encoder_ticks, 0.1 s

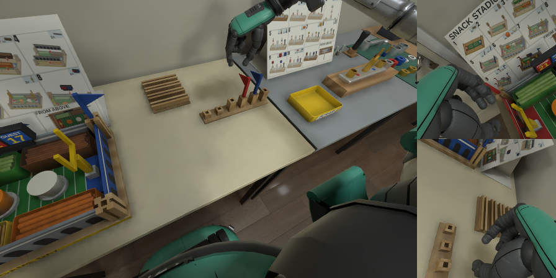R joints 98 75 -81 92 121 -76 -56, 496 -324 192, 0 0 -100, 31 95 1, 14, tips 15 26 124, 16 68 126, 7 43 74, -10 40 66, -22 39 60. L joints 95 104 -59 120 95 -78 19, 401 420 291, -2 -2 -100, -100 0 2, 22, tips 15 -28 124, 24 -65 126, 6 -65 126, -10 -40 66, -21 -39 59. Torso joints 221. Base. Head -26 48. Camera 134 -35 459, 48 -29 -82, -43 -90 7
3160,2899,1126,3093,3420,1179,1407,14,15,26,124,16,68,126,7,43,74,-10,40,66,-22,39,60,3125,3234,1374,3416,3124,1159,2259,22,15,-28,124,24,-65,126,6,-65,126,-10,-40,66,-21,-39,59,221,0,0,2048,1752,2593

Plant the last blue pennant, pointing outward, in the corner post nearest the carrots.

3140,2877,1143,2948,3451,1047,1200,14,15,27,124,16,68,125,6,43,74,-10,41,66,-21,39,59,3125,3234,1374,3416,3124,1159,2259,22,15,-28,124,24,-65,126,6,-65,126,-11,-40,66,-21,-39,59,222,0,0,2048,1752,2593
